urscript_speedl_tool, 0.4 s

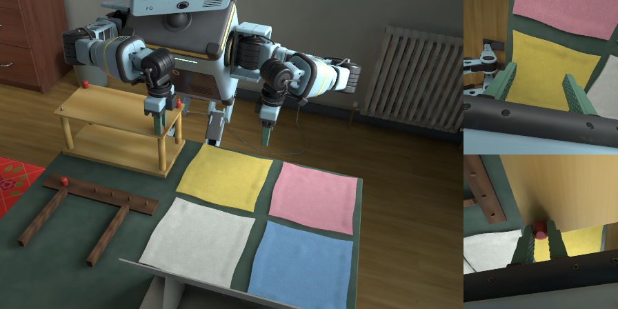R -157 797 1047, 0 100 -1, 26 1 97, 20. L 163 812 1061, 0 100 1, -25 1 -97, 70. Base. Camera 981, 4 65 76, 100 -7 0

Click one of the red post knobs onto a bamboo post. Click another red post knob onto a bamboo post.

speedl(in_tool([0.000, 0.000, 0.005, 0.00, 0.00, 0.00]), a=5) # right
rq_move(181) # right
speedl(in_tool([0.000, 0.000, 0.000, 0.00, 0.00, 0.00]), a=5) # left
rq_move(93) # left
set_base([0.000, 0.000, 0.000])
